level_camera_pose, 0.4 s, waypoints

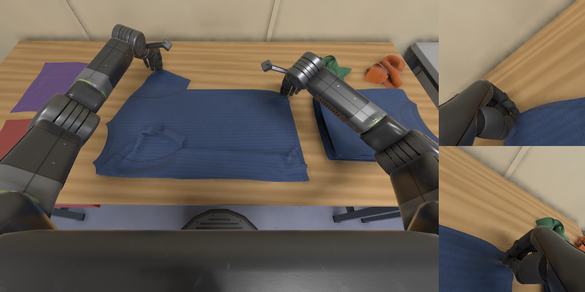R 245 533 508, 1 100 2, 33 -3 94, 0, tips 15 56 118, 23 51 125, 4 53 125, -12 51 122, -28 53 109. L -248 530 635, 0 100 3, 0 3 -100, 0, tips 16 -49 121, 21 -57 126, 4 -50 123, -12 -48 122, -28 -51 109. Base. Head 0 60. Camera 1374, 0 89 46, 100 0 0
R561633377501600502533497594000t500500500i500500500m500500500r500500500l500500500 L438632409500600503500503400000t500500500i500500500m500500500r500500500l500500500 B500500500 E500500

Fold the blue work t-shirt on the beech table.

R561632376501600505532495595000t499487504i500501500m500501500 L438628406500600505500505400000t504471482i499526488m501506497
